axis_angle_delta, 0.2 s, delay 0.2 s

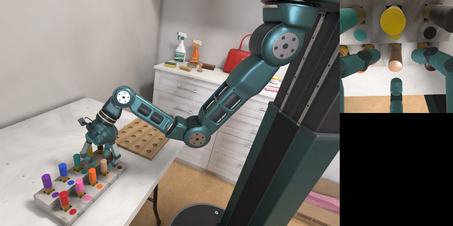R 542 -17 89, 0 0 -100, -89 -45 0, 49, tips 0 -34 152, 28 16 152, -28 16 152. Base. Camera 422 490 551, -15 -88 -46, -99 11 12

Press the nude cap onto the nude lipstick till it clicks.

position: 0.0 0.0 7.5; rotation: 0.17 0.63 -0.76 0.1; gripper: 6.8; thumb: 0.0 -0.9 0.0; index: 0.8 0.5 0.0; middle: -0.8 0.5 0.0
